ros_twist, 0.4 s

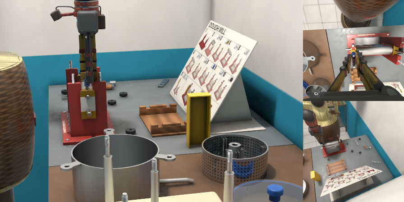R 349 -108 185, -1 1 -100, 11 99 1, 14. Camera 126 -1412 523, 28 91 -30, 95 -30 -1

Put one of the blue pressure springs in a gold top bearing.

twist: {linear: {x: 0.000, y: 0.000, z: -0.024}, angular: {x: 0.00, y: 0.00, z: 0.00}}
gripper: {position: 0.008}
